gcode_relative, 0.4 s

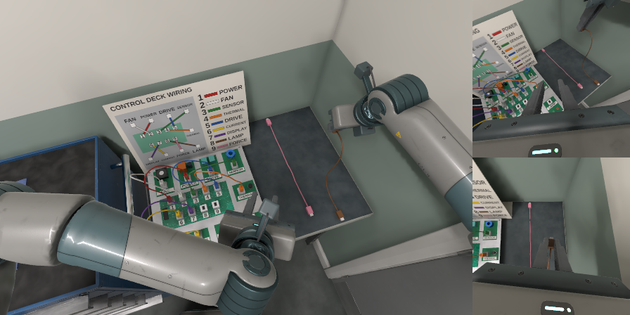R 735 -495 239, 44 3 -90, 6 -100 0, 15. L 526 -271 259, 69 -20 -70, -28 -96 0, 37. Base. Camera 335 -225 805, 49 2 -87, -4 -100 -5

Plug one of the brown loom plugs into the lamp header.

T1 G91 G1 X-47.8 Y-19.1 Z60.8 A0.0 B6.5 C-6.4 S0.0
